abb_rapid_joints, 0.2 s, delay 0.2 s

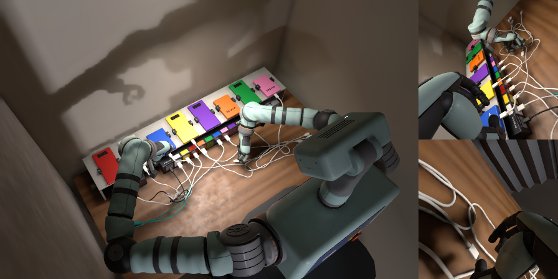R joints 47 32 -54 73 124 -95 -89, 421 -86 832, 15 25 -96, -85 52 0, 18, tips 13 18 91, 14 61 91, 5 37 62. L joints 48 67 -38 103 120 -77 -17, 473 228 1043, 9 2 -100, -26 97 0, 9, tips 15 -24 90, 14 -55 92, 5 -36 62. Torso joints 317. Base. Camera -86 446 2074, 44 -32 -84, -56 -83 2
T_ROB_R: MoveAbsJ [47.1,31.8,-53.9,73.5,124.0,-95.2,-89.4], vmax, fine, tool0;
T_ROB_R: g_MoveTo 18.2;
T_ROB_R: Set_thumb [13.4,17.8,90.6];
T_ROB_R: Set_index [13.8,60.5,91.4];
T_ROB_R: Set_middle [5.1,36.6,62.4];
T_ROB_L: MoveAbsJ [48.4,67.1,-37.7,103.0,119.6,-77.3,-17.4], vmax, fine, tool0;
T_ROB_L: g_MoveTo 9.4;
T_ROB_L: Set_thumb [14.6,-23.7,90.4];
T_ROB_L: Set_index [14.4,-55.2,91.8];
T_ROB_L: Set_middle [5.5,-36.2,62.5];
Set_torso [316.5];
Set_base [0.0,0.0,0.0];

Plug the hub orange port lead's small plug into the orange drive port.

T_ROB_R: MoveAbsJ [45.3,29.0,-54.0,69.7,121.1,-93.6,-93.6], vmax, fine, tool0;
T_ROB_R: g_MoveTo 12.3;
T_ROB_R: Set_thumb [14.1,21.7,90.6];
T_ROB_R: Set_index [13.9,54.3,91.4];
T_ROB_R: Set_middle [5.1,36.6,62.9];
T_ROB_L: g_MoveTo 9.2;
T_ROB_L: Set_thumb [14.6,-23.3,90.7];
T_ROB_L: Set_index [14.2,-54.9,91.7];
T_ROB_L: Set_middle [5.5,-36.2,62.7];
Set_base [0.1,0.0,0.0];
